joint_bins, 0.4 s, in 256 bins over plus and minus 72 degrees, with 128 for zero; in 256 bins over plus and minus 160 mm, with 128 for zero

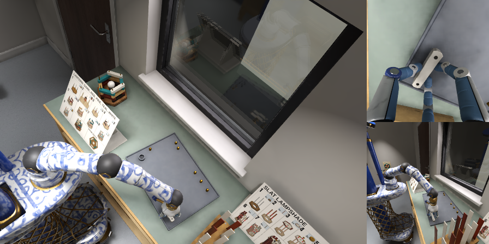R joints 54 64 -4 62 5 54 -50, 393 -499 26, 0 0 -100, 99 -15 0, 29, tips 0 -22 147, 19 12 147, -19 12 147. Torso joints 586. Base. Camera 57 -649 1423, 47 30 -83, 71 -69 15

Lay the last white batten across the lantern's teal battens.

128 128 128 128 128 128 128 15 128 132 126 123 126 126 131 126 126 128 128 128 128
